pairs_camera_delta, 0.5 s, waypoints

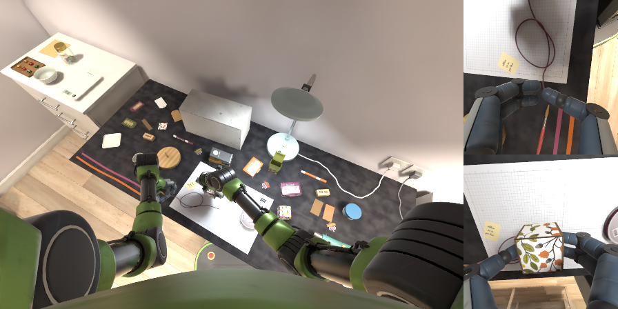R -92 166 964, 0 47 88, 89 40 -21, 50, tips 0 -34 133, 12 34 134, -12 34 134. L -286 185 979, 33 42 84, -49 84 -23, 3, tips 0 11 130, 12 -9 131, -12 -9 131. Base. Head 0 62. Camera 1015, 0 -47 -88

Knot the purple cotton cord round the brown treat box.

R: position x=-74 y=-2 z=+26 rotation rx=+0.4 ry=-0.7 rz=-1.9 grip=-15 thumb thumb_x=+0 thumb_y=+3 thumb_z=-1 index index_x=+0 index_y=-3 index_z=-1 middle middle_x=+0 middle_y=-3 middle_z=-1 | L: position x=-28 y=-8 z=+0 rotation rx=-3.2 ry=-10.1 rz=-3.9 grip=+11 thumb thumb_x=+0 thumb_y=+5 thumb_z=+0 index index_x=+0 index_y=-6 index_z=+0 middle middle_x=+0 middle_y=-5 middle_z=+0 | base forward=+0 left=+0 turn_left=+0.0
